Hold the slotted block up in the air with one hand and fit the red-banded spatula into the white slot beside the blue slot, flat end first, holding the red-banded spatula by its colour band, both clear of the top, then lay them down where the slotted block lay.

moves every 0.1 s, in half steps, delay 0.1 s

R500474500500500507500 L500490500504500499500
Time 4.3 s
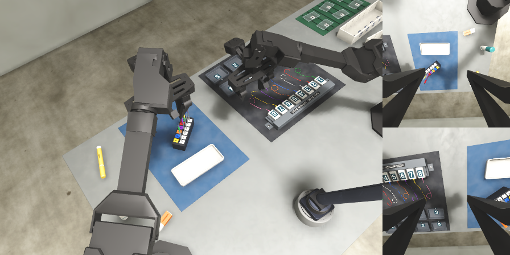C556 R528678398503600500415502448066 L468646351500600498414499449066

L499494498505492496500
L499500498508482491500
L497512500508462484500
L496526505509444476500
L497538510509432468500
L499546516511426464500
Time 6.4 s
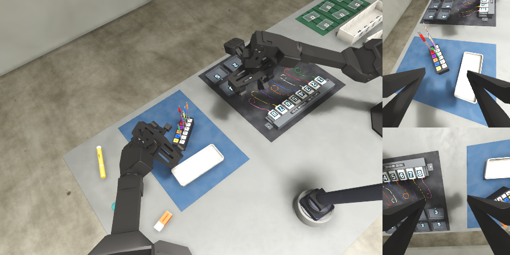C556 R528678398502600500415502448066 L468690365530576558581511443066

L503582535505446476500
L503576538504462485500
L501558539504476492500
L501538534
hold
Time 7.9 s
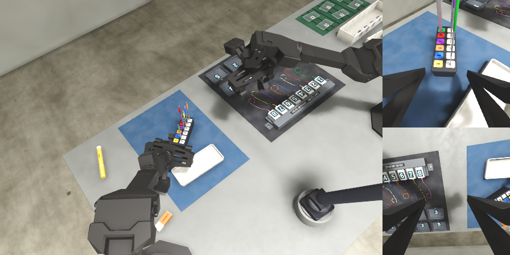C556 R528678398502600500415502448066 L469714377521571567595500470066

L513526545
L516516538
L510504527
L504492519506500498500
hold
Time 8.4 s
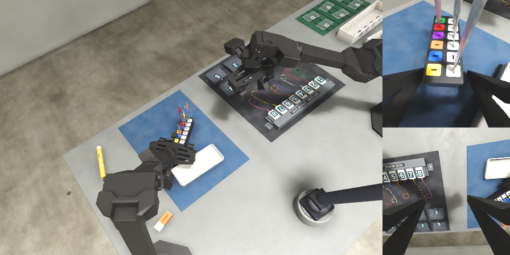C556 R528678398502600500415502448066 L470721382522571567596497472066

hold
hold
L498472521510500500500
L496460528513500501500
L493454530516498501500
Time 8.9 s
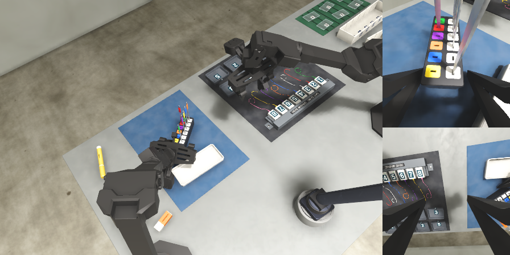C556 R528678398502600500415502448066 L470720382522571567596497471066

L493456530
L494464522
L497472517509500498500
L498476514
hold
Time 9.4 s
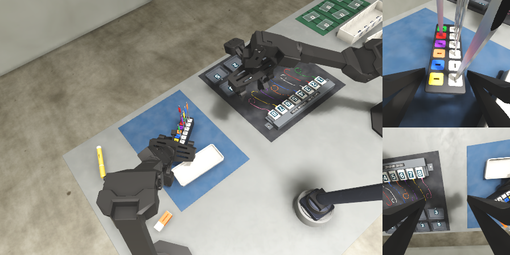C556 R528678398502600500415502448066 L470718384522569569596498472066

hold
R500474500500500507460 L497480510506500501460
R500474500500498507460 L495482506506500501460
R500474500500498507460 L495484506506500501460
R500474500500498507468 L495482506506500501460
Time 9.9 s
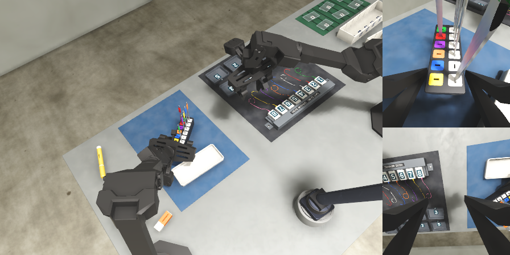C556 R528678398502600500415502448048 L470718384522569569596498471051

L496484505504500499460
R503470500 L498480507506498498490
R508458507500498507500 L495458514509498498490
R515444517500496507500 L497430522512498499490
R519426526500494510500 L507402527513500501500
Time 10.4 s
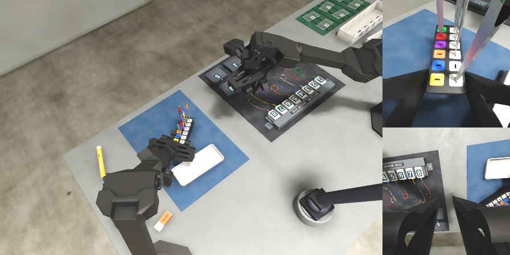C556 R528679398503600500415502447021 L469718384522569569596498471045

R522408536501492514500 L524382532514506502500
R524398539500492517500 L554398540512514503500
R528398541502492516500 L585428544509522506500
R530404540502492513500 L606450549509526506500
R532408541502492513500 L616458553511528504500
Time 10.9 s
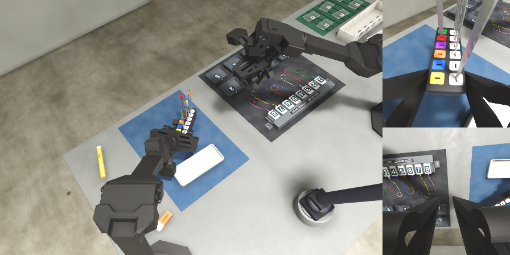C556 R532671404502600499418501442021 L477707388525568569595497468045

R535418544503490510500 L616466553510526503500
R537424547503490510500 L615464555508526501500
R542436551502490509500 L615464555507524500500
R544446552502488509500 L615464555508526501500
R545456554502488509500 L616464553508526501500
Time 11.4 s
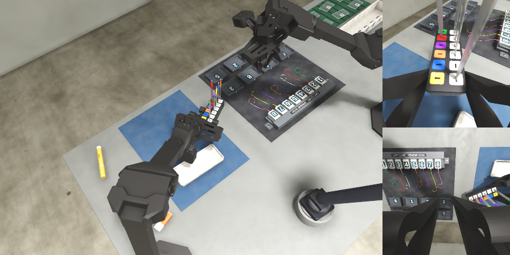C556 R538663412501600500423500436021 L499705396536568564588497453045

R545466554503488510500 L616462553510524500500
R543472548503488508500 L616460553510524500500
R538476544503490508500 L616458553510524500500
R532476536503492508500 L615458552509524498500
R526476528502494509500 L612458551509522498500
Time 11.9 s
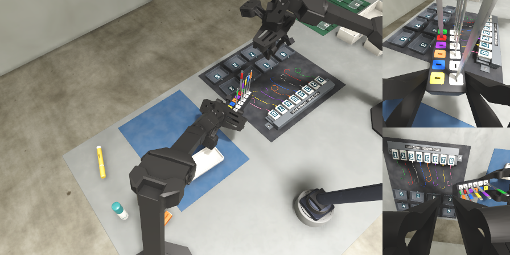C556 R544662421500600500429500429021 L520704403545568558580498440045

R520472520 L602458547509520498500
L588456542509516498500
R511470504 L571456535509514498500
R508470501503498508500 L553456531510510497500
R504472499 L532456523
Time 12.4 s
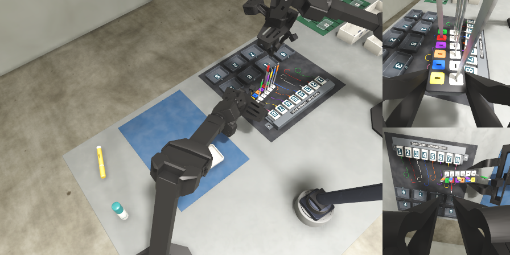C556 R547663424500600500430499428021 L537703409551569551571499430045

R503474498 L517454520
hold
L508454514
R505472496502500506500
hold
hold
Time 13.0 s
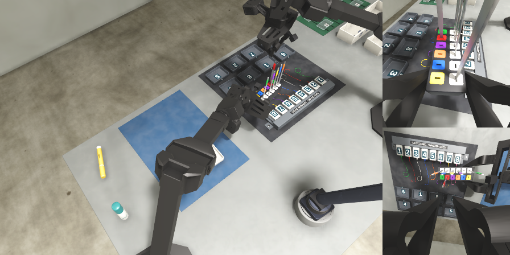C556 R546663424499600500431500428021 L539703410552569551570500429045

R508478497499502508500
R514486495494506509500
R521500495489510508500
R526510498487512509500
R521522502489510508500
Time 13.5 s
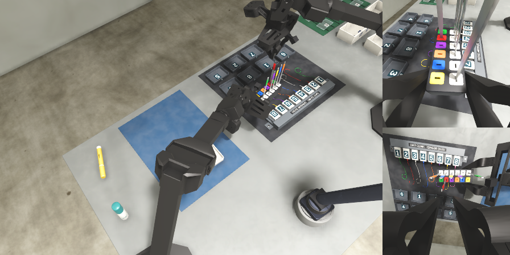C556 R548666423499600496429496430021 L539703410552569551570500429045

R514528502
R508526501
R504520499
R503508500502500509500
R503498500
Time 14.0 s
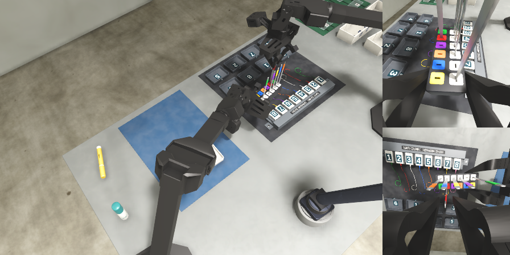C556 R550676423499600491427493432021 L539703410552569551570500429045

R501490502
R500482500
R500478500
hold
hold
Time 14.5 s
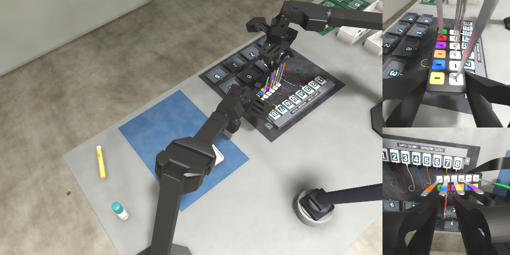C556 R549679423498600491427493432021 L539703410552569551570500429045

hold
R501472494502498506479
R498472491
R497472490
R497472490
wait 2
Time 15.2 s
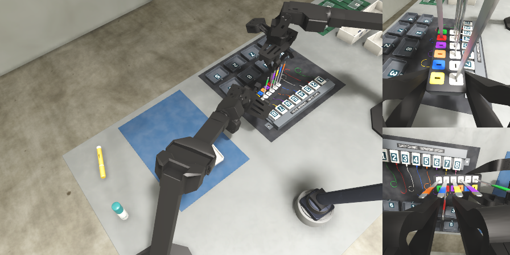C556 R549679422498600491427493432010 L539703410552569551570500429045

R496462495
R495452496502500509500
R495438496
R495432496
R495438496
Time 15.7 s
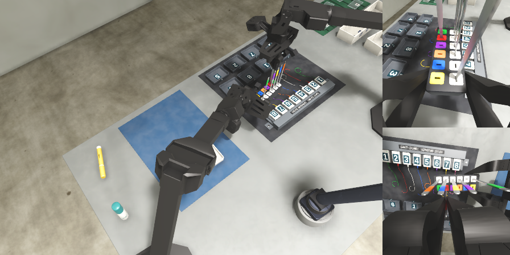C556 R549675422498600491427493432001 L539703410552569551570500429045

R493448498502500506500
R494456499501500504500
R494460499
R497468500
R497470500
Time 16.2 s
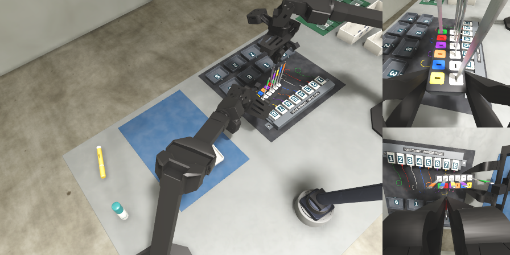C556 R549670422499600491428493431001 L539703410552569551570500429045

hold
hold
hold
hold
R498476494503486508500
R498472484506466511500
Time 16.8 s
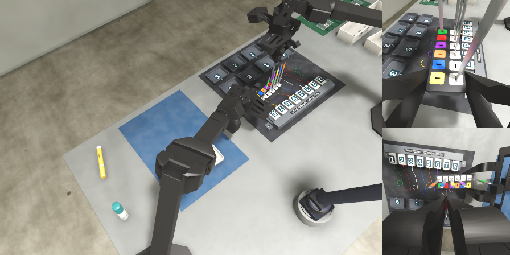C556 R550669422499600491428493431001 L539703410552569551570500429045

R495472476506442515500
R491470467509422518500
R488470464510410520500
R487470462511404522500
R487470462511402522500
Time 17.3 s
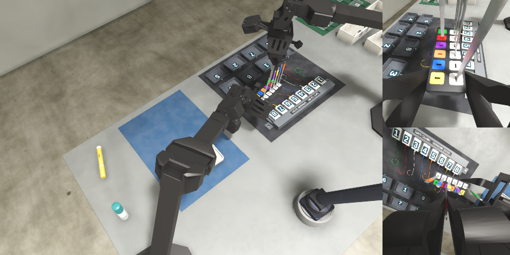C556 R547670417496600493473492404001 L539703410552569551570500429045

R487470462511400522500
R487470462511400522500
R488470464509404523500
R492472466507412520500
R499472471505424516500
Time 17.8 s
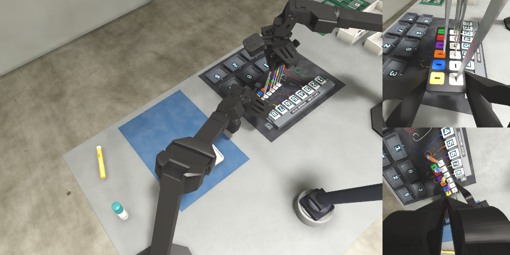C556 R544670411490599493542498409001 L539703410552569551570500429045

R505474476503440510500
R509474481502454509500
R508474487500472507500
hold
R504474495
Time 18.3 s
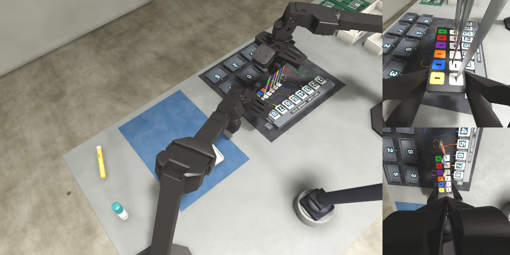C556 R545670409491599491567499425001 L539703410552569551570500429045

R503476498
hold
hold
R502476499502500506500
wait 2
R503484500500500503500
R504494502499500498500
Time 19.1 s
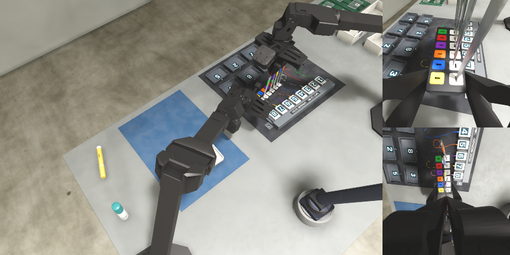C556 R545671409491599491567499426001 L539703410552569551570500429045

R505498504
R504500505499502498500
hold
R502494506500502500500
R502492503
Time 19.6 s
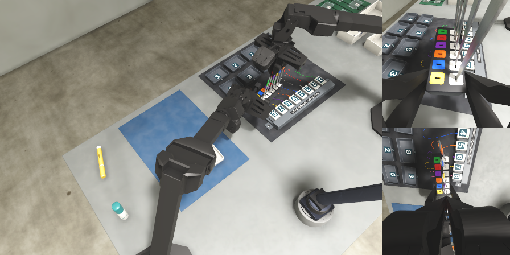C556 R545672409494599490567497426001 L539703410552569551570500429045

R502488503
R501484502501500504500
R501482502
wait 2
R498490501500500503500
R497498500500500500500
R497502500
R496504501500500500500
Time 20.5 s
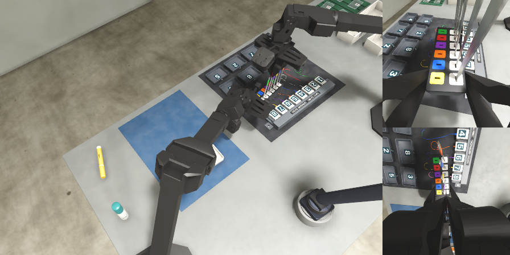C556 R546673409495599490567496426001 L539703410552569551570500428045

R496502501500500500500
hold
R497500500
hold
R497494500
